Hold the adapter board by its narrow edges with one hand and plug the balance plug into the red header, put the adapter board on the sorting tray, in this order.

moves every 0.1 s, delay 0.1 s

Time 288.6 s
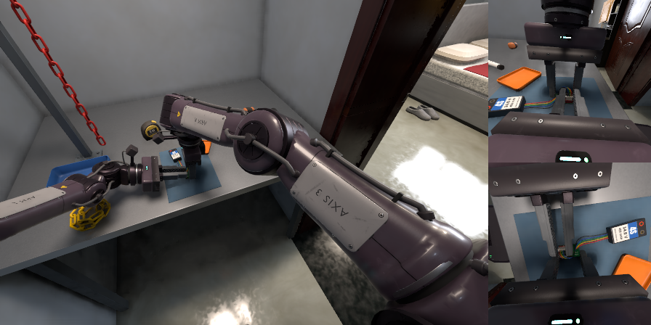C545 R456631371487599495465500594039e513548310 L454625367590530532533502406015e393563272

hold
hold
L499502498
hold
hold
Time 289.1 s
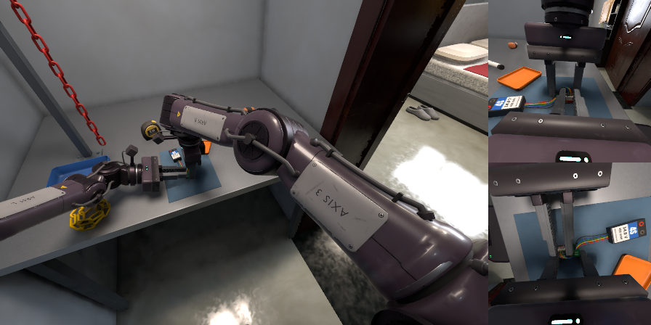C545 R456631371487599495465500594039e513548310 L454625367590530532533502406015e393563272

L499502498
hold
hold
hold
L499502499499500501490
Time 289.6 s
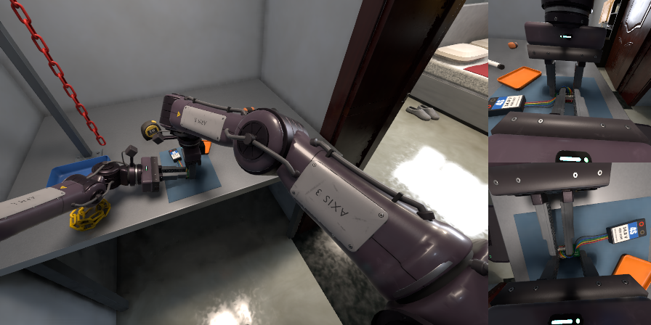C545 R456631371487599495465500594039e513548310 L454625367590530532533502406015e393563272

hold
hold
L499503499
L499504498
L499506498
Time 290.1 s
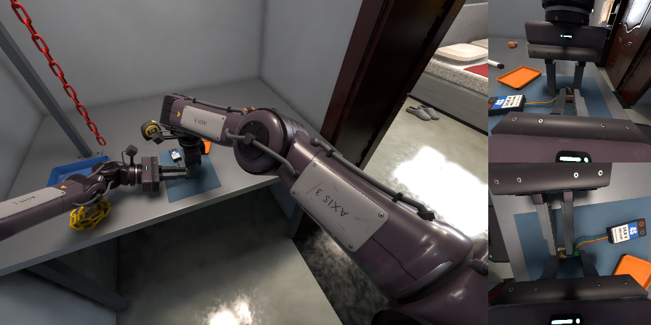C545 R456631371487599495465500594039e513548310 L454626367590530532533502405014e393564272

L499507498
L499508498
R503501498500500500500 L498508498
L498509498
hold
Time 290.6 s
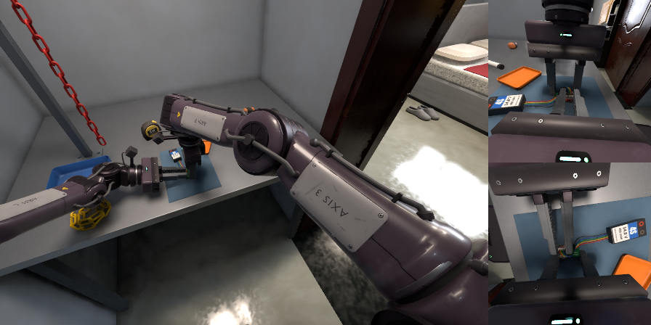C545 R456631371487599495465500594039e512548310 L454626367590528532532502405014e394565273

hold
hold
L499506498
L499504499
L500502499
L500500499499500501510
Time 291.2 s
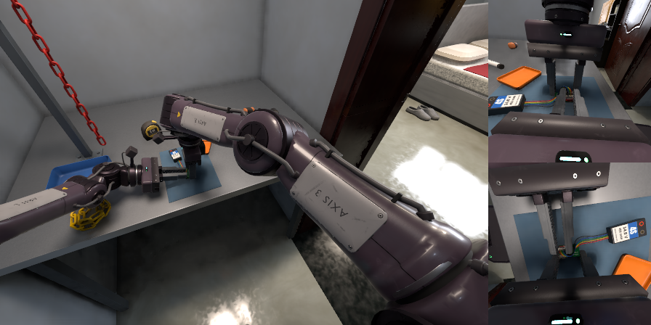C545 R457631371487599495465500594039e513548310 L454626367590529532533502406014e394564273

L501500499500500501504
hold
hold
L501498499
L502497499
